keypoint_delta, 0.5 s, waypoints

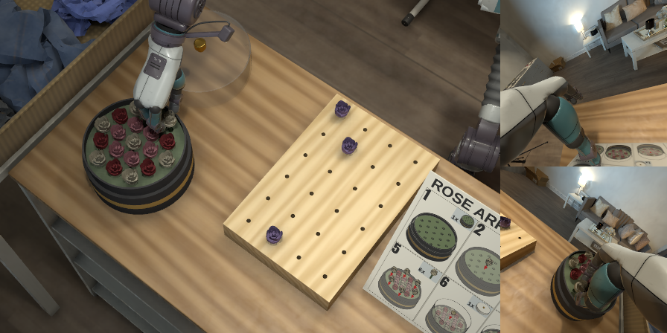R -198 1307 778, -1 100 -1, -53 -1 -85, 15, tips 22 32 153, 23 79 155, 8 56 78. L 387 1146 290, 0 100 0, 30 0 95, 119, tips 21 13 152, 30 -130 154, 6 -130 154. Camera 1441, -2 89 45, 100 3 0

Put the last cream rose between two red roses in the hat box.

R500499500503500504498500496t500498500i500501500m500500500 L500500500
